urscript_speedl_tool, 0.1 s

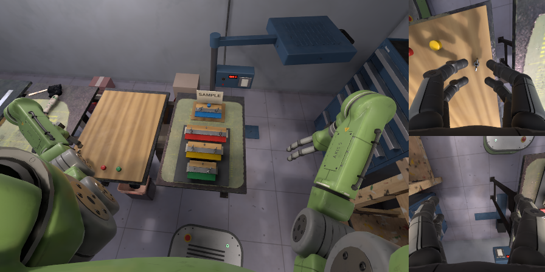R 375 576 273, 0 100 0, -99 0 17, 126, tips 18 -74 147, 18 74 147, -18 74 147, -18 -74 147. L -589 717 382, 0 100 0, -95 0 33, 31, tips 18 23 146, 18 -23 147, -18 -23 146, -18 23 147. Base. Camera 780, 0 85 53, 100 0 0

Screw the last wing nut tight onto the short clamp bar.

speedl(in_tool([0.000, 0.000, 0.000, 0.00, 0.00, 0.00]), a=5) # right
rq_move(0) # right
set_thumb([0.000, 0.000, 0.000]) # right
set_index([0.000, 0.000, 0.000]) # right
set_middle([0.000, 0.000, 0.000]) # right
set_ring([0.000, 0.000, 0.000]) # right
speedl(in_tool([-0.001, -0.001, 0.015, 0.00, 0.00, 0.09]), a=5) # left
rq_move(195) # left
set_thumb([0.000, 0.000, 0.000]) # left
set_index([0.000, 0.018, 0.000]) # left
set_middle([0.000, 0.000, 0.000]) # left
set_ring([0.000, -0.017, 0.003]) # left
set_base([0.000, 0.000, 0.00])
